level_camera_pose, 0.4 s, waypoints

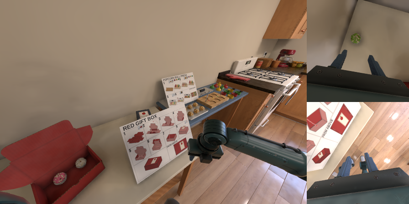R 193 446 252, 3 99 17, 99 -1 -15, 40. L -726 495 159, -36 92 15, 75 19 63, 64. Base. Camera 1394, 0 52 85, 100 0 0
R548612313503599517599499485040 L319624290464592515575519563064 B500500500

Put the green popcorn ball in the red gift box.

L305633297464592515576520562064
